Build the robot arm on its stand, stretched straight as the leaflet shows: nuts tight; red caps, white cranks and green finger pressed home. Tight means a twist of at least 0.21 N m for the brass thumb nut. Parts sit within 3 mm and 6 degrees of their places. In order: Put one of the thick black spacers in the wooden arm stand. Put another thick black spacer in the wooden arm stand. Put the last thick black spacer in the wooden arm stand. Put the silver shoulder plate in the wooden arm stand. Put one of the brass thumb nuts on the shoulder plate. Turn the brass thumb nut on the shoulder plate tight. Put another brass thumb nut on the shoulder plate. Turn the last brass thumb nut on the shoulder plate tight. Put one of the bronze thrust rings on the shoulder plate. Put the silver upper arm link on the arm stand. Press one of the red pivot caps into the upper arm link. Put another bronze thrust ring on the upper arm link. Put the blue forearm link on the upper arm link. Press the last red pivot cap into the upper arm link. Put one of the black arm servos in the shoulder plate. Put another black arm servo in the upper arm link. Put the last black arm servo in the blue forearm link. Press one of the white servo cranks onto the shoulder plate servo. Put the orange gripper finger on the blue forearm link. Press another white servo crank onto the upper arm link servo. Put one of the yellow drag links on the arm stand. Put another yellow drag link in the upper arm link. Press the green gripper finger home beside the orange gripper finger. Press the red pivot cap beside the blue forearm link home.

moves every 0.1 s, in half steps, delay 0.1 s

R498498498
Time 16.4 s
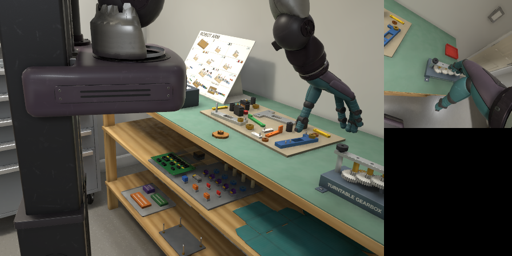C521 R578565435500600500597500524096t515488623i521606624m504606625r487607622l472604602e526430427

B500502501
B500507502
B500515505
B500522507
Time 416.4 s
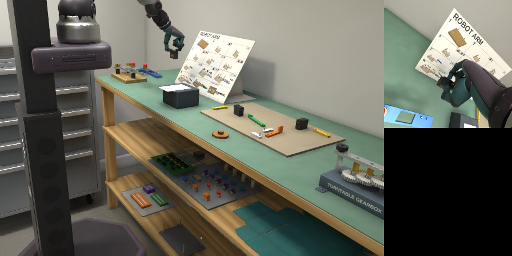C521 R484567677501600500586500550007t518531607i519561608m507545562r490543556l478542551e409455622

hold
hold
hold
hold
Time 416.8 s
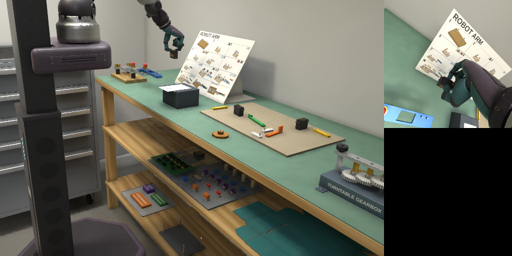C521 R484567676500600500586500550007t518531607i519561608m507545562r490543556l478542551e408455623

hold
hold
R496498500
R474498515
R448498534500498500500
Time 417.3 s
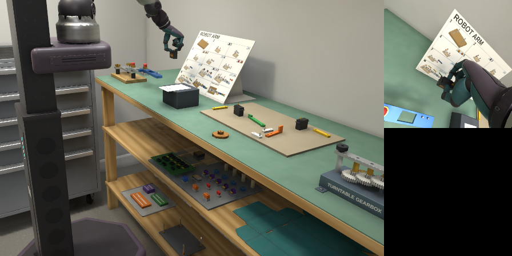C521 R484567677500600500586500550007t518531607i519561608m507545562r490543556l478542551e408455623

R420498556500496500500
R401498568500496500500
R390498577500496500500
R387498580500496500500
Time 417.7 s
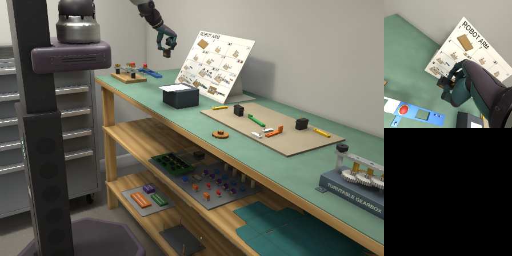C521 R473567684500600500586500552007t518531607i519561608m507545562r490543556l478542551e398458626

R385498580500496500500
R385498580500496500500
R385498580500494500500
R385498580
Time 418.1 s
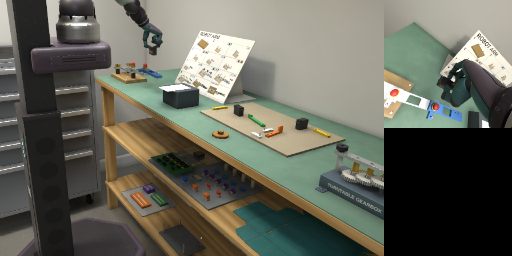C521 R455567698500600499585500553007t518531607i519561608m507545562r490543556l478542551e382466628

R385498580502494500500
R387500580
R388514578500496500500
R398534573500496500500
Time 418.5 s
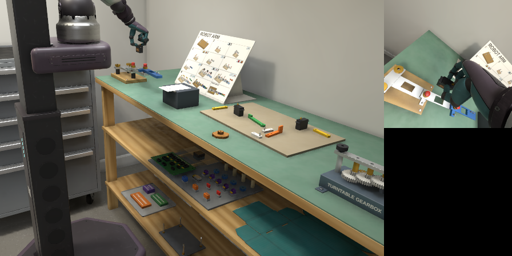C521 R436567711500600500583500556007t518531607i519561608m507545562r490543556l478542551e371474628

R422570554e469586524
R450598534
R474604515
R489590505
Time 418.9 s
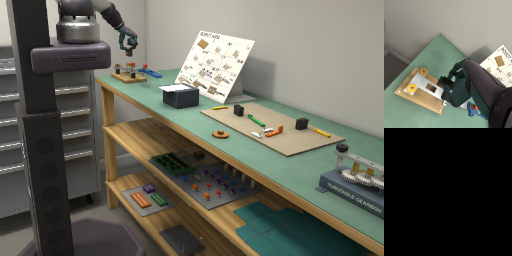C521 R423576722501600499582500557007t518531607i519561608m507545562r490543556l478542551e366487631

R496558498
hold
hold
hold
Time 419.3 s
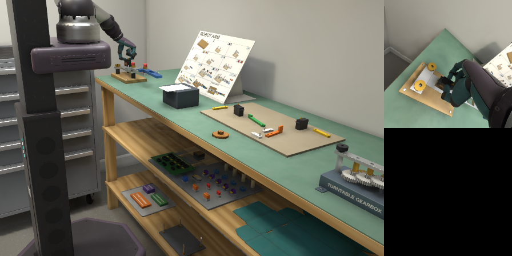C521 R421588723501600499582500557007t518531607i519561608m507545562r490543556l478542551e365495634

hold
R502504498498502502500
R504510498498506502500
R504512498
R502508498498504500500
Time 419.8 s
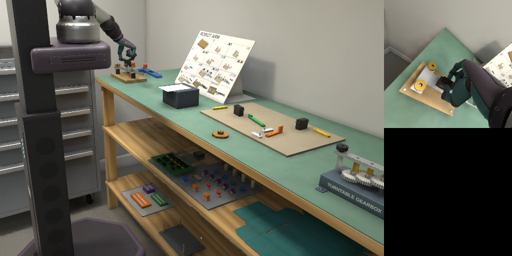C521 R421589723500600499583501556007t518531607i519561608m507545562r490543556l478542551e366495634

hold
hold
hold
hold
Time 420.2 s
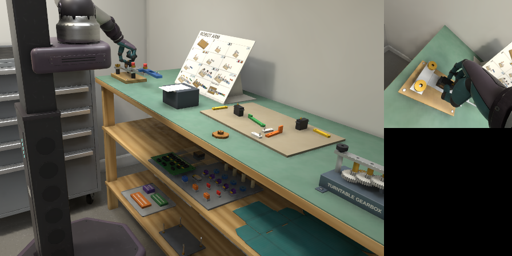C521 R421591723500600498584501555007t518531607i519561608m507545562r490543556l478542551e366497635

R500500498
hold
R500504496
R500506496
R500508496
R500506498
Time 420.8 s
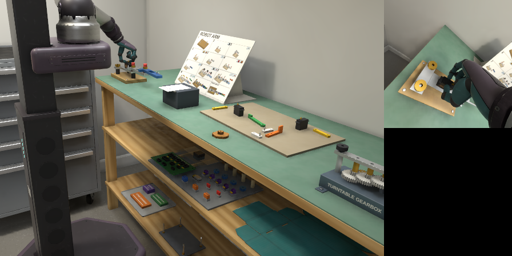C521 R421591722500600498584501555007t518531607i519561608m507545562r490543556l478542551e366497635

R500504498
hold
hold
hold
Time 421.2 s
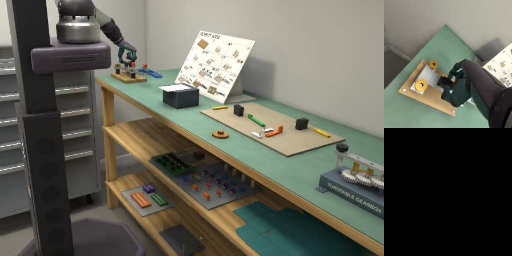C521 R421593723500600498584501555007t518531607i519561608m507545562r490543556l478542551e366498635

R500504496
R500512496502502498500
R500520496
R500524498
R502522498500500500500
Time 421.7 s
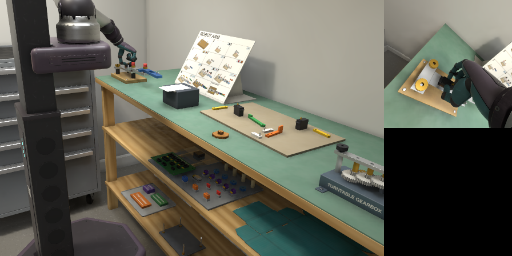C521 R421594722500600498584501554007t518531607i519561608m507545562r490543556l478542551e366500635

R502518498
hold
hold
hold
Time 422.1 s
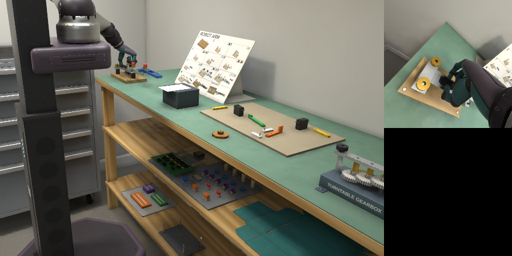C521 R422598722500600498584501554007t518531607i519561608m507545562r490543556l478542551e366502636

R500500498t500505497i501493496
Rt500502499i500498499
Rt500499500i500501500
Rt500496500i500503500
Rt500494502i500505500
Rt499494500i499507500m500499505r500498504l501498503
Rt500498499i499504499m500498507r500499503l500499503
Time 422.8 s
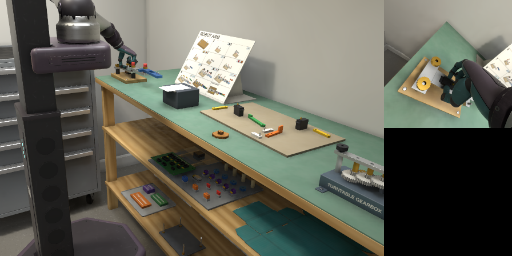C521 R422598722500600498584501554013t518527607i518564608m507545562r490543556l478542551e366502636

Rt500500499m500499508r500498507l500499504
Rm500500506r500499504l500499502
Rt500501500m500500505r500500504l501498504
R500496496r500500502
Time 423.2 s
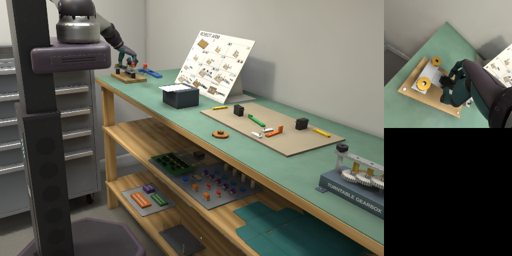C521 R422598722500600498584501554016t517525607i517568607m507544571r490541562l478540555e366502636

R500482496r500500502
R500460496r500500502l500500502
R500426498r500500502
R502396496r500499501
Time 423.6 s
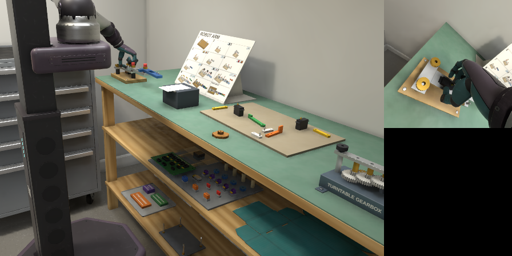C521 R422596722500600498584501554015t517526607i517568607m507543574r490541565l479539558e366501636

R509372489500504500500e495426474
R523368475500508500500
R551386454500514500500
R574416431500520500500
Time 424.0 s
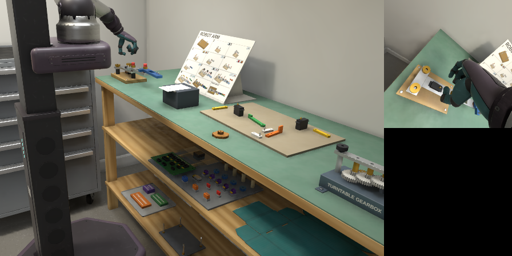C521 R423578721500600499585501553015t517526607i517568607m507543574r490540566l478539559e365489632

R597450414500526500500
R606474405500530500500
R611490400500532500500
R611496398500532500500
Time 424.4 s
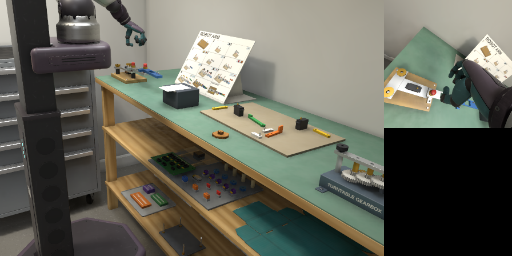C521 R436567709500600499591501542015t517526607i517568607m507543574r490540566l478539559e367479628

R613498398500532498500e523488505
R613498398500532498500e527490509
R611498398500530498500e534492512
R611498398502530500500e542490515
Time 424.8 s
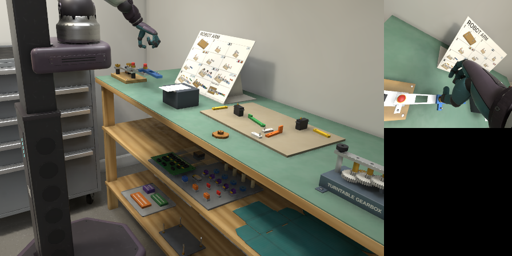C521 R455567693500600499597500525015t517526607i517568607m507543574r490540566l478539559e371475629

R611498398502532500500e548490516
R613498398500532500500e555492520
R611498398500532500500
R611498398500532500500
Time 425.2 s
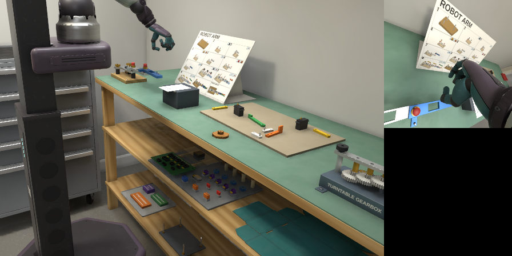C521 R473567677500600500600500507015t517526607i517568607m507543574r490540566l478539559e379473631

R611498398500532500500
R609498401500530498500
R596498410500526498500
R578498426500522498500
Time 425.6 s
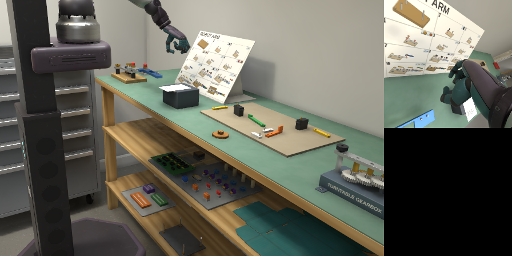C521 R491567661500600500599500490015t517526607i517568607m507543574r490540566l478539559e391472634

R551498452500514500500
R525498473500508500500
R509500489
hold
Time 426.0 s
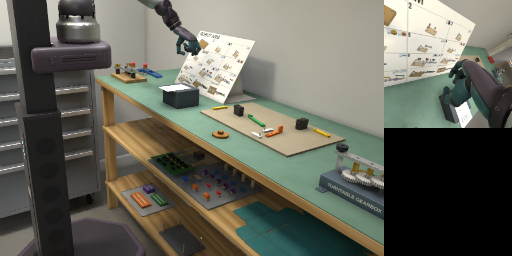C521 R501567652500600500598500480015t517526607i517568607m507543574r490540566l478539559e399472636

hold
hold
R500498496 B500496500
B500485500
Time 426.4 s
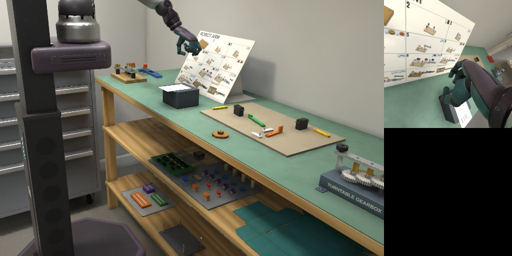C521 R502567652500600500598500480015t517526607i517568607m507543574r490540566l478539559e399472636

B500470500
B501457500
B501447500
B501443501
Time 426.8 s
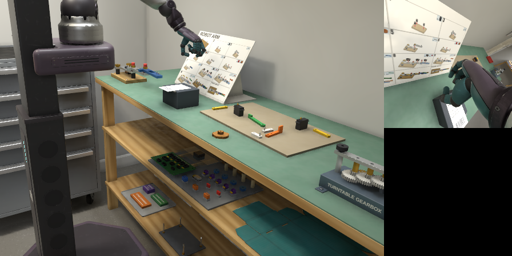C521 R508567643500600500598500479015t517526607i517568607m507543574r490540566l478539559e405472626

B501444501
B501451500
B500461500
B500474500
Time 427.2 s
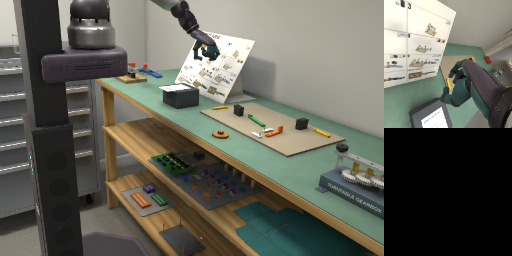C521 R521567623500600500598500480015t517526607i517568607m507543574r490540566l478539559e418472607

hold
hold
hold
hold
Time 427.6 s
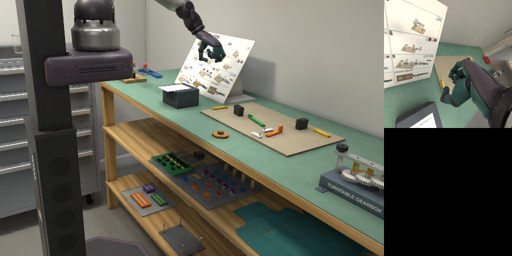C521 R525567617500600500598500480015t517526607i517568607m507543574r490540566l478539559e422472601

hold
hold
hold
hold
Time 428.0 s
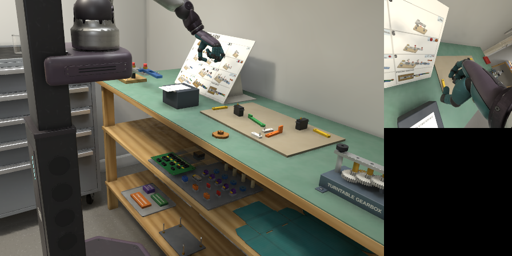C521 R525567618500600500598500480015t517526607i517568607m507543574r490540566l478539559e422472602

R521498477500506500500
R547498454500514500500
R576498429500522500500
R593500417500526500500
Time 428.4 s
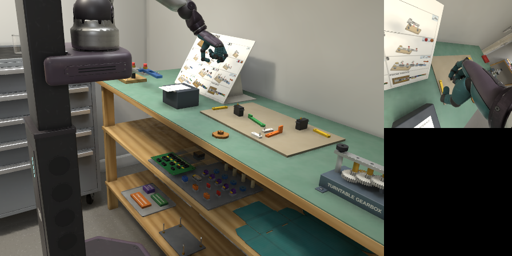C521 R529567614500600500597500476015t517526607i517568607m507543574r490540566l478539559e424472602

R602498407500528500500
R604498405500528500500
R605498403502530498500
R605498403502530498500
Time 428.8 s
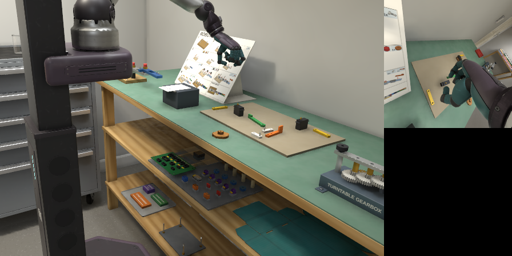C521 R545567600499600500592500461015t517526607i517568607m507543574r490540566l478539559e438474603

R605498403500530498500
R605498403500530500500e602538490
R605498403500530500500
R605498403500530500500
